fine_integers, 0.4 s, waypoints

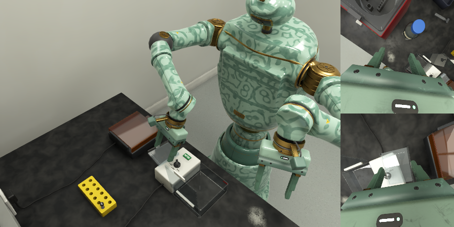R 599 -21 116, 34 -5 -94, -14 -99 0, 72. L 574 359 278, 31 15 -94, 44 -90 0, 65. Camera 1048 471 922, -51 -52 -68, -72 69 0
59926,-2129,11573,30631,-2211,5391,7154,57359,35942,27799,-29424,-6785,-5218,6516

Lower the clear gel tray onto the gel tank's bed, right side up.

57200,13596,10911,31001,18,5438,6904,57346,35962,27798,-29430,-6784,-5222,6516
